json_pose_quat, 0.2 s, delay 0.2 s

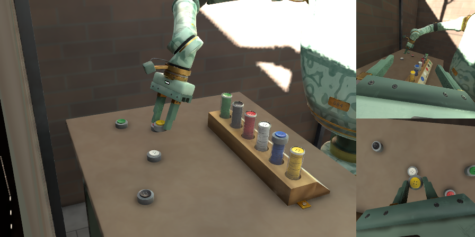R 538 -268 93, 37 3 -93, 9 -100 0, 37. L 380 201 269, 14 -99 -7, -99 -13 -10, 110. Base. Camera 1056 435 562, -56 -69 -46, -78 62 2
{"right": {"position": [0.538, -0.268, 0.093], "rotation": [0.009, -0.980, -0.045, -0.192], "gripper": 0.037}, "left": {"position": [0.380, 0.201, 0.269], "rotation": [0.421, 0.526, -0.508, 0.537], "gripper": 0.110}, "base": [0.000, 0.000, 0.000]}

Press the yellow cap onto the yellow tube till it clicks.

{"right": {"position": [0.494, -0.182, 0.119], "rotation": [0.025, -0.974, -0.120, -0.189], "gripper": 0.026}}
